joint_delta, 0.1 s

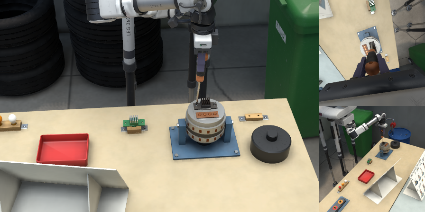R joints 50 110 -64 104 117 -108 -21, 659 53 318, 0 0 -100, -100 9 0, 31. Torso joints 656. Base. Camera 1876 -158 1261, -74 5 -67, 8 100 0

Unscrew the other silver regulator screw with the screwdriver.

R497487510507495490214490 B500500500
